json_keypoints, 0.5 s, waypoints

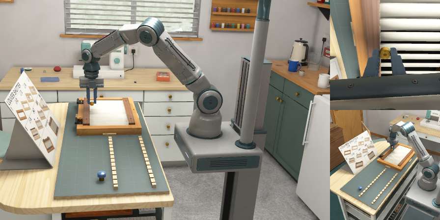R 554 -261 103, -1 0 -100, -100 -8 1, 19. Base. Camera 594 1550 708, -20 -92 -33, -98 20 6
{"arm": {"points": [555.5, -261.1, 223.0, 573.8, -259.7, 102.9, 535.2, -262.8, 103.2]}, "base": [0.0, 0.0, 0.000]}

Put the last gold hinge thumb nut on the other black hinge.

{"arm": {"points": [599.8, -392.5, 223.0, 608.6, -388.5, 103.0, 590.0, -397.1, 103.1]}, "base": [0.3, 0.0, 0.000]}
